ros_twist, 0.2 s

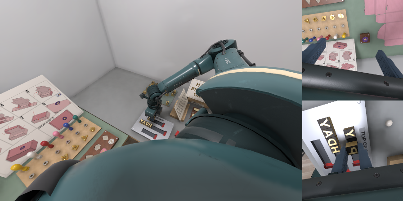R 327 -277 59, 1 0 -100, 35 -94 0, 23. L 433 392 400, 0 0 -100, 0 100 0, 110. Base. Head -41 49. Camera 88 -51 593, 49 -43 -76, -66 -75 0

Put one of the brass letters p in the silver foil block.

right_twist: {linear: {x: 0.012, y: -0.001, z: -0.047}, angular: {x: 0.31, y: 0.19, z: 0.04}}
right_gripper: {position: 0.000}
left_twist: {linear: {x: 0.000, y: 0.000, z: 0.000}, angular: {x: 0.00, y: 0.00, z: 0.00}}
left_gripper: {position: 0.110}
cmd_vel: {linear: {x: 0.000, y: 0.000}, angular: {z: 0.00}}
head: {pan: 0.00, tilt: 0.00}
